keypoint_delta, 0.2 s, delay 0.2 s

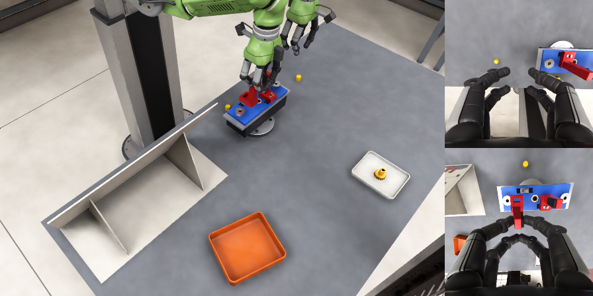R 100 608 669, 0 100 0, 72 0 70, 9, tips 18 -12 145, 18 13 146, -18 5 145, -18 -4 145. L 221 619 852, 0 100 0, -70 0 -71, 29, tips 18 23 147, 18 -23 147, -18 -23 146, -18 23 147. Base. Camera 828, 0 80 60, 100 -1 0

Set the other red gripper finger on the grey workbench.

R488500413503501511495501491t500533478i500454464m500457462r500542462 L456493451500499499500499499t500500500i500499500m500500500r500500500 B500500500
